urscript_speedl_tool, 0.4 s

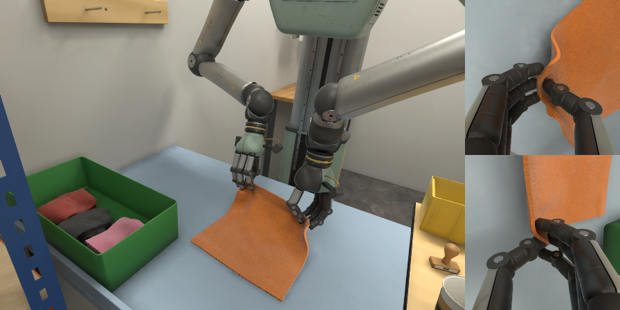R 60 428 689, -13 91 -40, -60 -39 -70, 0, tips 0 -4 142, 23 0 144, 0 11 148, -23 -1 144. L 202 438 559, -6 99 -10, -98 -8 -20, 4, tips 0 9 143, 23 -8 145, 0 -12 146, -23 -8 145. Base. Camera 506, 2 44 90, 100 -5 0

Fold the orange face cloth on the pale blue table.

speedl(in_tool([-0.010, -0.099, -0.006, 0.09, -0.04, 0.00]), a=5) # right
rq_move(255) # right
set_thumb([0.000, 0.000, 0.000]) # right
set_index([0.000, 0.000, 0.000]) # right
set_middle([0.000, 0.000, 0.000]) # right
set_ring([0.000, 0.000, 0.000]) # right
speedl(in_tool([-0.064, -0.064, 0.021, 0.05, -0.06, 0.00]), a=5) # left
rq_move(255) # left
set_thumb([0.000, 0.000, 0.000]) # left
set_index([0.000, 0.000, 0.000]) # left
set_middle([0.000, 0.000, 0.000]) # left
set_ring([0.000, 0.000, 0.000]) # left
set_base([0.000, 0.000, 0.000])
